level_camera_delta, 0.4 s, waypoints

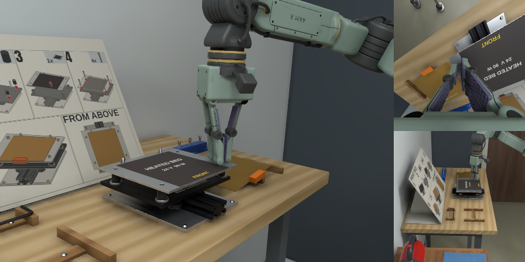R 50 176 648, 0 100 0, -93 0 -37, 7. Base. Camera 259, 1 21 98, 100 -5 0

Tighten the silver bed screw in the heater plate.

R506500499501612500493 B500500500
